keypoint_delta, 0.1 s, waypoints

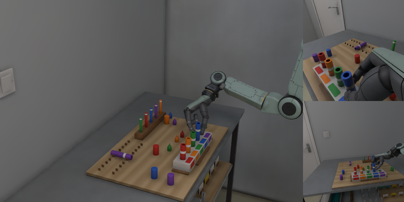R 200 800 1554, 6 77 -63, -100 0 -9, 8, tips 20 37 148, 21 73 151, 8 54 76, -14 52 67. Base. Camera 899, 0 39 92, 100 0 0

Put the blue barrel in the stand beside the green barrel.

R499511507493489488509489489t501513496i502487496m500499500r500500500 B500500500
